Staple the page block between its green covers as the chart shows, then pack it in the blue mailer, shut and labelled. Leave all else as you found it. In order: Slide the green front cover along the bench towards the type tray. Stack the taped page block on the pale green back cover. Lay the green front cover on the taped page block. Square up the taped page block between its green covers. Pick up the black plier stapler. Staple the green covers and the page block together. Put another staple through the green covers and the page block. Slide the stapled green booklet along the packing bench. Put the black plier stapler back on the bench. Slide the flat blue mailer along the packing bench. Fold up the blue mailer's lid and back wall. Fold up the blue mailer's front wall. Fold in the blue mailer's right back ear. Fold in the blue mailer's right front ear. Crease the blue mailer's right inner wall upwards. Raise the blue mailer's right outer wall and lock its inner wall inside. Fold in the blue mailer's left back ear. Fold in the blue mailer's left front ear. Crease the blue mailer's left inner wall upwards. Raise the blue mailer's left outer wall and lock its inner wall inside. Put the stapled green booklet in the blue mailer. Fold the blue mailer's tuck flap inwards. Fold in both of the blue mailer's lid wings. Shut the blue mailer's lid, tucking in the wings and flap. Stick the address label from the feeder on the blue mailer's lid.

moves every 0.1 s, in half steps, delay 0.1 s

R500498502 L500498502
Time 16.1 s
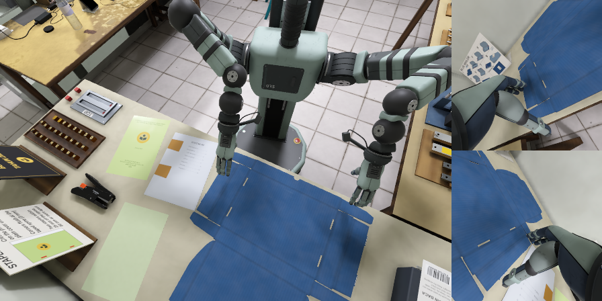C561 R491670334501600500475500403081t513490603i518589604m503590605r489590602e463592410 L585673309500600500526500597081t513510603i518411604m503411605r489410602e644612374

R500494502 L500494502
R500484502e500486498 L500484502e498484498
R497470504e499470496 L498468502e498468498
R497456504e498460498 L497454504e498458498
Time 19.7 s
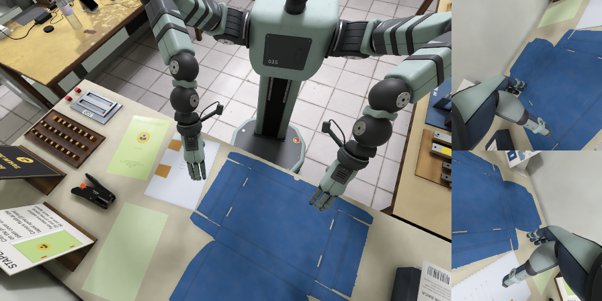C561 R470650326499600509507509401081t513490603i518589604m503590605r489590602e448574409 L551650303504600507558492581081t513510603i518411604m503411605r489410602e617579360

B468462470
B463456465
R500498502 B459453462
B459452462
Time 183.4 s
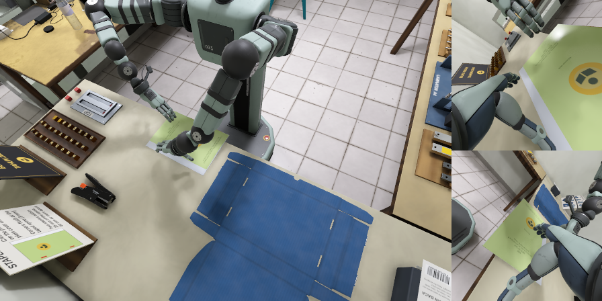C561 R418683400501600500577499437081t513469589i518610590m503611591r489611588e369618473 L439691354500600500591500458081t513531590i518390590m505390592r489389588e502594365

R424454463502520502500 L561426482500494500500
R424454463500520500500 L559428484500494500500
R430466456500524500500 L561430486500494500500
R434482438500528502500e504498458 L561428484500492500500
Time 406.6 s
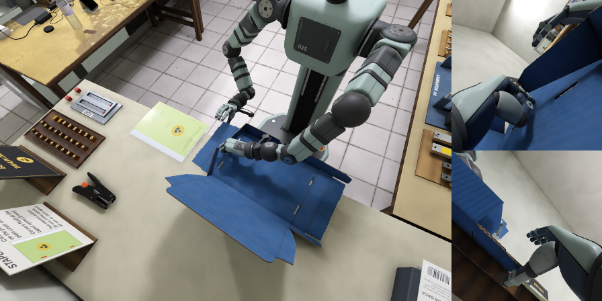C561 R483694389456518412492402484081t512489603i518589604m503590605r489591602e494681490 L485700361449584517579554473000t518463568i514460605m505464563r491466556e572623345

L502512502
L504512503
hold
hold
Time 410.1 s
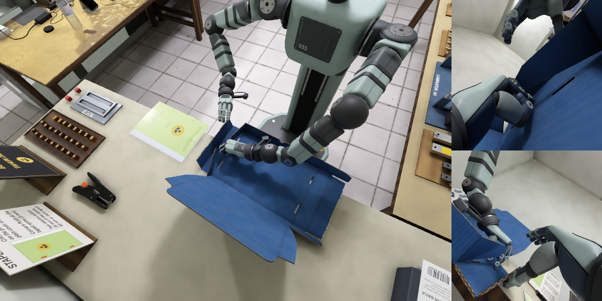C561 R487682383495548413498413452081t510489603i518589604m503590605r489591602e475657498 L484700361446582518578557473000t518463568i515459605m505464563r491466556e572626345

R521496477514480498500t505511503
R526498475512480498500 Li501508497
R519498482508488499500t507512503
R510500489
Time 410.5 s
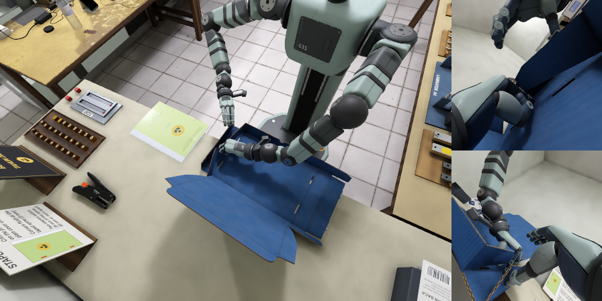C561 R492681379507558419506418443081t510493604i518589604m503590605r489591602e472652496 L484700361446582518578557473000t518463568i515460604m505464563r491466556e572626345

Rt507509502 Li501507497
R503502496498502498500t507506501
R496502501494512497500t507505501
R491502505490522499500t507503500e517528506
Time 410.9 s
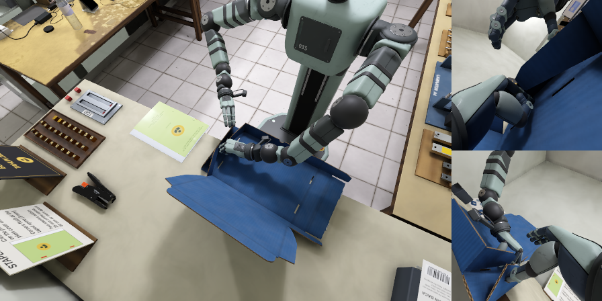C561 R491681379506557418505418443081t512496604i518589604m503590605r489591602e472652496 L484700361446582518578557473000t518463568i515460604m505464563r491466556e572626345

R491504507490528499500t507501500
R489504509490532499500t506499499
R486504510490532501500t505497499
R488506510490530501500
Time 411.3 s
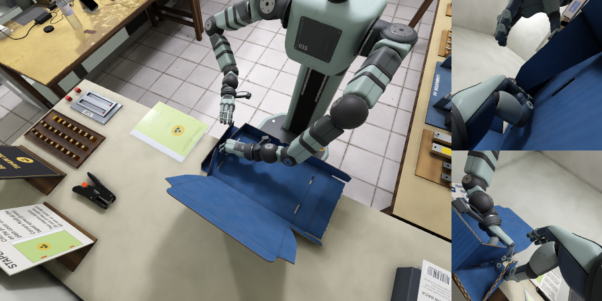C561 R488681381488551415494414449081t515496604i518589604m503590605r489591602e475658497 L484700361446582518578557473000t518463568i515460604m505464563r491466556e572626345

R488512514484526502500t505497499
R487518518479522505500
R485520520477520507500
R487520518477518507500t503500500
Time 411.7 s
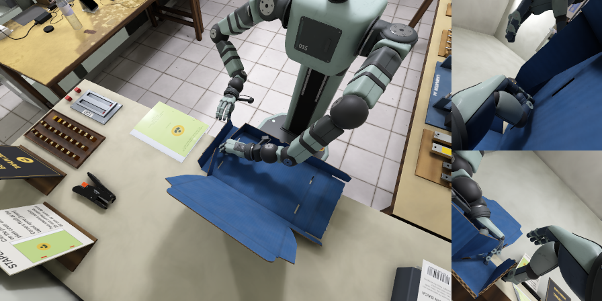C561 R484683386470537412489407465081t518493603i518589604m503590605r489591602e482668496 L484700361446582518578557473000t518463568i515460604m505464563r491466556e572626345

R492514511485512504500
Rt500501500
R498502498498502500500
R500502498t498501500
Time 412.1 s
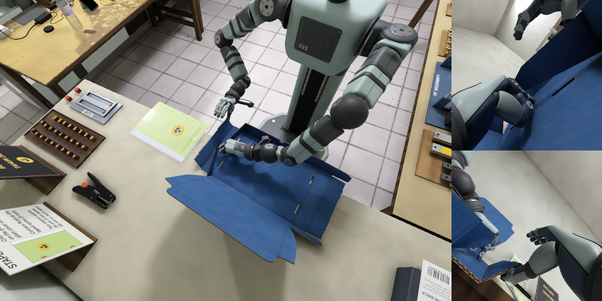C561 R483684387465530412489405472081t518493603i518589604m503590605r489591602e485671495 L484700361446582518578557473000t518463568i515460604m505464563r491466556e572626345

Rt497501500 Li501506497
Rt496501500
Rt496501500
R496502497t497500500
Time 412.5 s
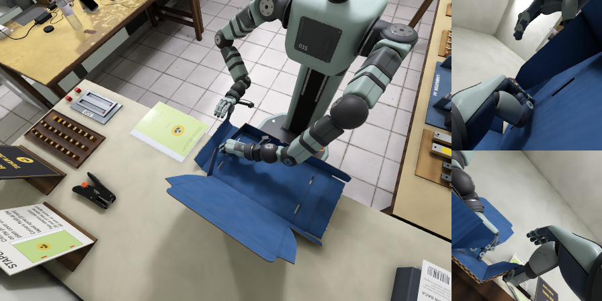C561 R483684387465530412489405472081t514494603i518589604m503590605r489591602e485672494 L484700361446582518578557473000t518463568i515460604m505464563r491466556e572626345

R496504497t499497501
hold
Rt500498500
Rt500499499 Li501506497
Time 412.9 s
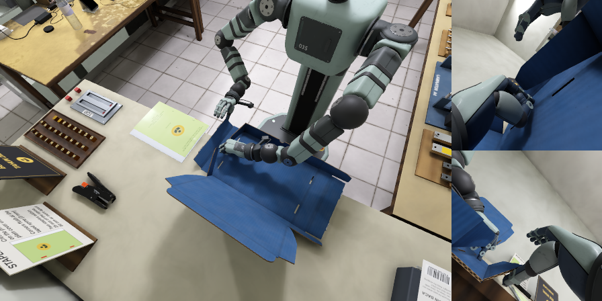C561 R483685387465530412489405472081t513490603i518589604m503590605r489591602e485672494 L484700361446582518578557473000t518463568i514460604m505464563r491466556e572626345

R498500498 Li501506497
Rt500499500 Li501505497
Li501505497
Li501505497
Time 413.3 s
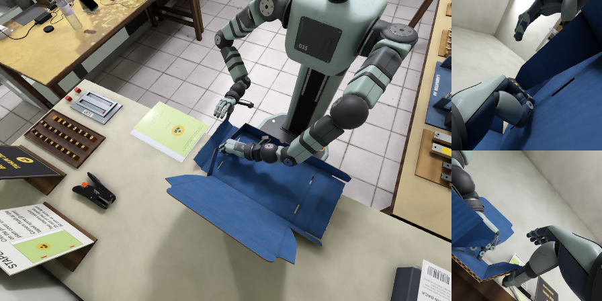C561 R483685387465530412489405472081t512488603i518589604m503590605r489591602e485672494 L484700361446582518578557473000t518463568i514460604m505464563r491466556e572626345

hold
Li501505498
Rt501502501 Li501504498
R503502510 L506526501
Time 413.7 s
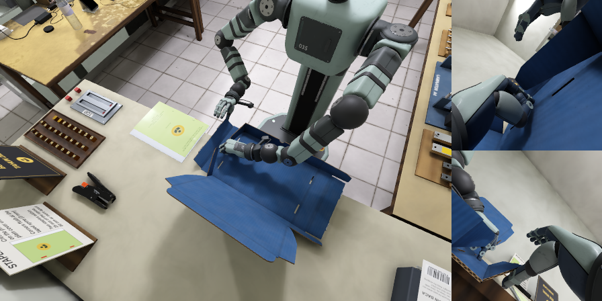C561 R483685387465530412489405472081t512488603i518589604m503590605r489591602e485672494 L484700361446582518578557473000t518463568i514460604m505464563r491466556e572626345

R517506549t501503501e509490538 L506486503i500503498
R528508573t500501500 L506454503i500503498
R521502551 L503454505i500502498
R510498518
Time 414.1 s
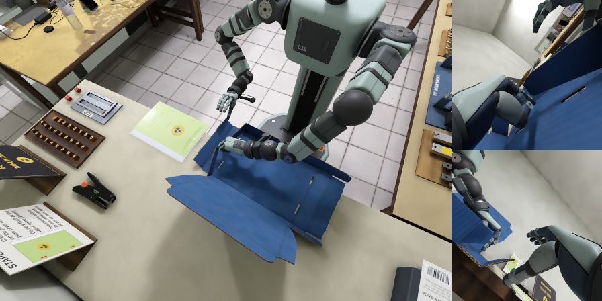C561 R486686398465531412488405472081t513490603i518589604m503590605r489591602e486669502 L484694361449584517579554473000t518463568i515463603m505464563r491466556e572618344

R504500501500500500500t500499500
Li500499500
hold
hold
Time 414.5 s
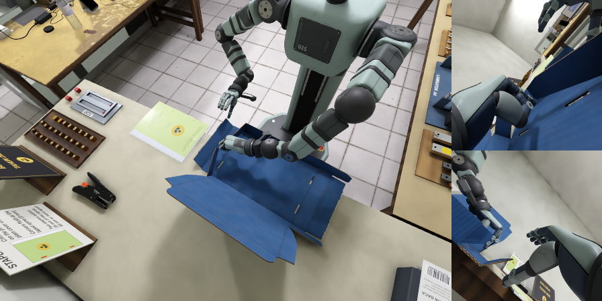C561 R486686398465531412488405472081t513489603i518589604m503590605r489591602e486669502 L484694361449584517580554473000t518463568i515463603m505464563r491466556e572617344

R506498503
L504498501
hold
hold
R506502499498500502500 L502492500
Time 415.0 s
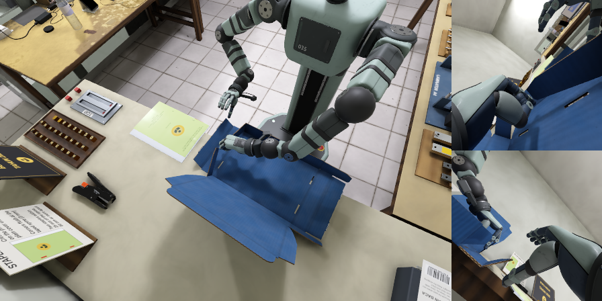C561 R487686398465531412488405472081t513489603i518589604m503590605r489591602e486669502 L485694361449584517579554473000t518463568i515463603m505464563r491466556e573617344

R525516491487498506500 L498458500499498496500
R545532482475494509500 L496422499497496492500
R555538480468492512500e572576460 L496404499497496490500
R552536477468492512500e584572461 L503410496497496490500
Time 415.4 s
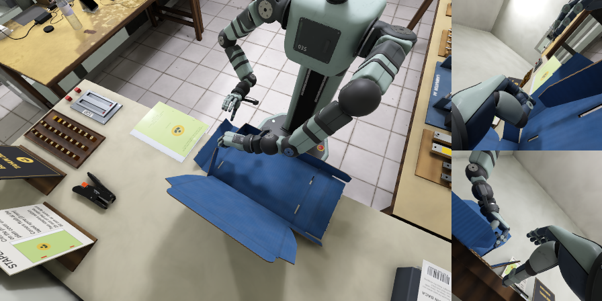C561 R491689396466521408492402481081t513489603i518589604m503590605r489591602e491676498 L484686361451586516581552473000t518463568i515463603m505464563r491466556e573608345

R523522469481496507500e554546463 L536444487497496490500
R489506460e515518466 L572482476497496490500
R474498456 L589502470497496492500
R475496460 L591504468497496492500
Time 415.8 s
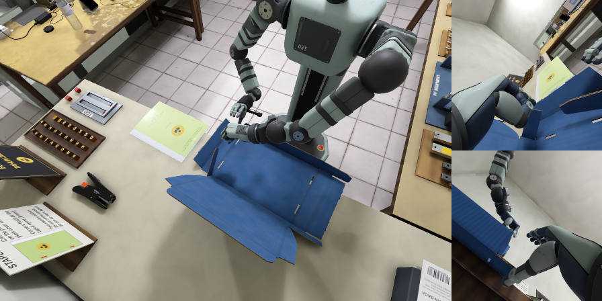C561 R496694389468505405499400496081t513489603i518589604m503590605r489591602e502686490 L491674358457590512586544475000t518463568i515463603m505464563r491466556e579593347

R485496478 L591502470497496490500
L587506474499496492500
L559532482499498494500
L530562488499500494500
